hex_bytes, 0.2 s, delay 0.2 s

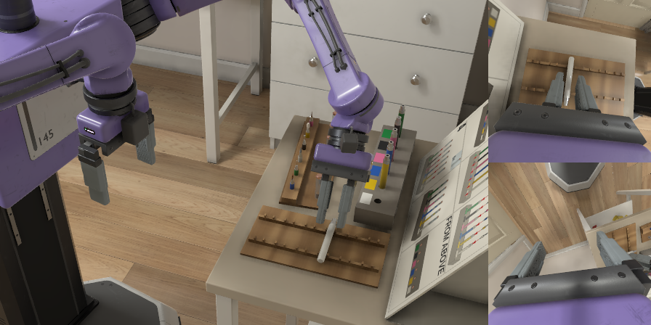R -178 620 743, 0 100 0, 52 0 85, 94. L 145 797 833, -20 79 -58, -94 2 35, 25. Base. Camera 856, 0 63 78, 100 1 0

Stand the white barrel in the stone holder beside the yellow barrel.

800800800800800800000807801802805813805BD1800800800
